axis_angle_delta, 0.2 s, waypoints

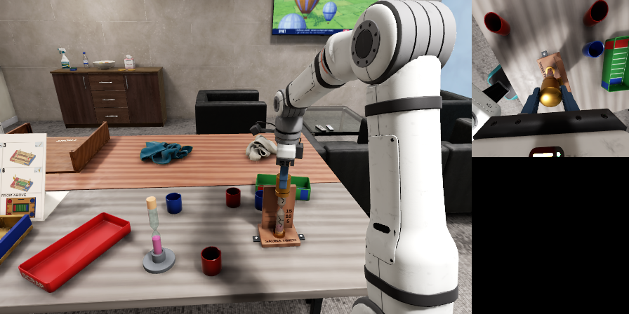R 526 -90 211, 1 0 -100, 84 -55 0, 41. Camera -94 324 620, 83 -36 -42, -39 -92 1

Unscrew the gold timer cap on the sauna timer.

position: 0.0 -0.1 0.1; rotation: -0.02 0.00 1.00 28.0; gripper: 3.1
